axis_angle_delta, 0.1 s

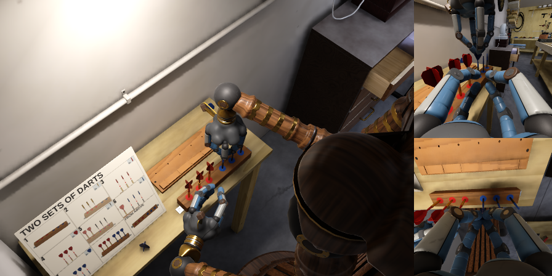R 518 -36 161, -9 3 -100, -74 -67 5, 4, tips 0 -16 176, 14 -2 175, 1 8 177, -11 -2 178. L 447 81 110, 41 -91 -2, -64 -30 71, 24, tips 0 22 179, 21 0 179, 0 -22 179, -21 0 179. Base. Camera 46 575 1431, 37 -40 -84, -70 -71 3

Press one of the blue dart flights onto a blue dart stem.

right position: -0.1 0.0 -0.2; rotation: 0.16 0.99 -0.06 0.1; gripper: 0.0; thumb: 0.0 0.5 -0.2; index: -0.8 0.2 -0.5; middle: -0.1 -1.3 -0.8; ring: 1.4 0.2 -0.8
left position: 0.0 0.0 0.0; gripper: 2.4; thumb: 0.0 -0.1 0.0; index: -0.1 0.0 -0.1; middle: 0.0 0.1 0.0; ring: 0.0 0.0 0.0
base: 0.0 0.0 0.0
